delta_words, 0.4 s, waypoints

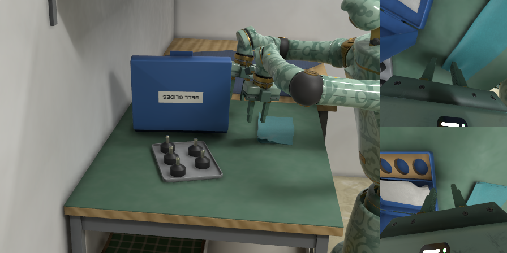R 174 673 1996, -16 98 -8, 96 17 20, 36. L 224 676 1781, -11 99 7, 97 9 23, 36. Base. Camera 747, 1 37 93, 100 -2 0

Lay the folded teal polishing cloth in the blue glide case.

R right 87 down 7 near 17 tipaway 3 cw 21 tipright 10 L right 7 down 7 near 19 tipnear 5 cw 21 tipright 5 B500500500
